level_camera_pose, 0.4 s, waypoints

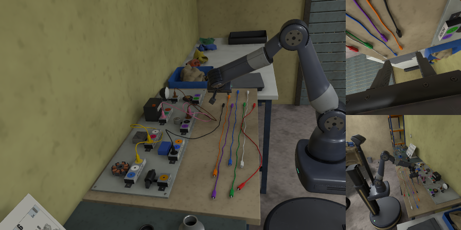R 184 581 1301, 20 64 74, -96 0 26, 53. Base. Camera 684, -5 46 88, 99 11 0
R546645575520564574404500526053 B500500500

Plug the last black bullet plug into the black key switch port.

R548667587520564574404499526019
